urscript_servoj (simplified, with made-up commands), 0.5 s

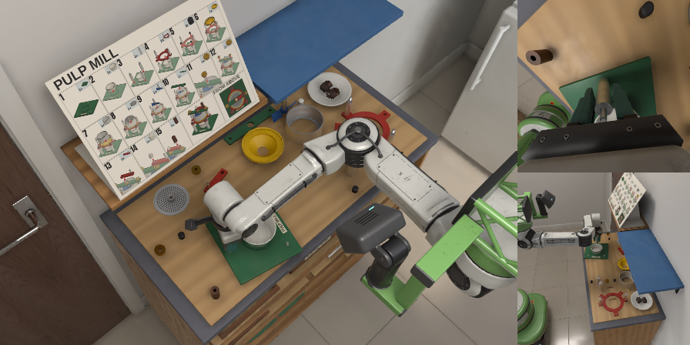R joints 13 89 -101 99 87 -80 -162, 821 267 80, 0 0 -100, 93 -36 0, 34. Torso joints 398. Base. Camera 341 601 1359, 39 -36 -85, -68 -74 0
servoj([0.2334, 1.5508, -1.7568, 1.7366, 1.5215, -1.3890, -2.8320])
rq_move(163)
set_torso([0.398])
set_base([0.000, 0.000, 0.0000])

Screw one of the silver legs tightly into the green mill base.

servoj([0.2334, 1.5511, -1.7548, 1.7356, 1.5229, -1.3910, -2.8508])
rq_move(255)
